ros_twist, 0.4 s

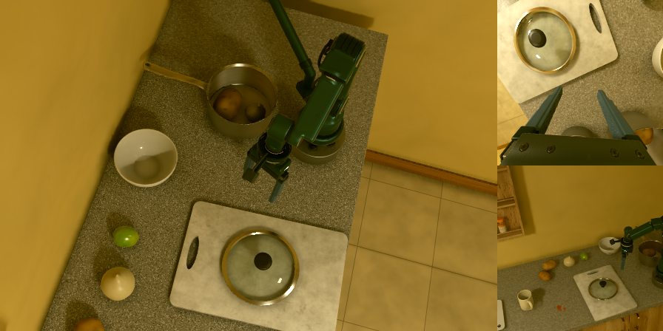R 234 88 132, 11 5 -99, 31 -95 -1, 69. Camera 653 499 1422, -29 -33 -90, -86 51 10

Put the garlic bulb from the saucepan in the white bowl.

twist: {linear: {x: -0.092, y: -0.165, z: 0.001}, angular: {x: 0.00, y: 0.14, z: -0.76}}
gripper: {position: 0.069}
